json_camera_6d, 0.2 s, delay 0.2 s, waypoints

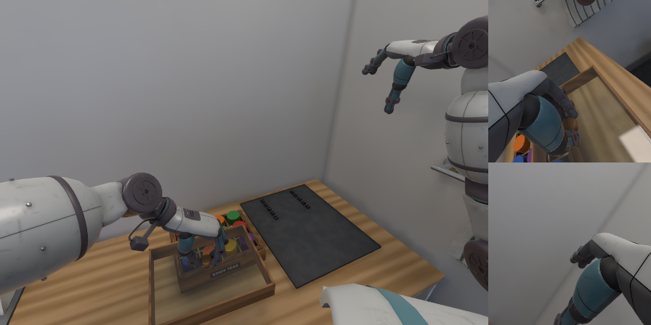R 373 -208 621, -4 45 89, -12 -89 44, 119, tips 21 -14 152, 30 130 154, 6 130 155. L -99 247 576, 3 88 47, -93 20 -32, 21, tips 21 -37 153, 34 -77 155, 9 -80 155. Base. Camera 663, -3 -88 -48
{"right": {"position": [0.373, -0.208, 0.621], "rotation": [-0.991, 0.091, -0.094, -0.124, -0.887, 0.445], "gripper": 0.119, "thumb": [0.021, -0.014, 0.152], "index": [0.030, 0.130, 0.154], "middle": [0.006, 0.130, 0.155]}, "left": {"position": [-0.099, 0.247, 0.576], "rotation": [0.375, 0.428, -0.822, -0.927, 0.202, -0.317], "gripper": 0.021, "thumb": [0.021, -0.037, 0.153], "index": [0.034, -0.077, 0.155], "middle": [0.009, -0.080, 0.155]}, "base": [0.000, 0.000, 0.000]}

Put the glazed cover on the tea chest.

{"right": {"position": [0.374, -0.208, 0.620], "rotation": [-0.992, 0.085, -0.095, -0.119, -0.882, 0.457], "gripper": 0.119, "thumb": [0.021, -0.014, 0.152], "index": [0.030, 0.130, 0.154], "middle": [0.006, 0.130, 0.155]}, "left": {"position": [-0.104, 0.196, 0.666], "rotation": [0.384, 0.432, -0.816, -0.923, 0.207, -0.324], "gripper": 0.007, "thumb": [0.024, -0.066, 0.142], "index": [0.031, -0.062, 0.150], "middle": [0.008, -0.065, 0.148]}, "base": [0.000, 0.000, -0.001]}
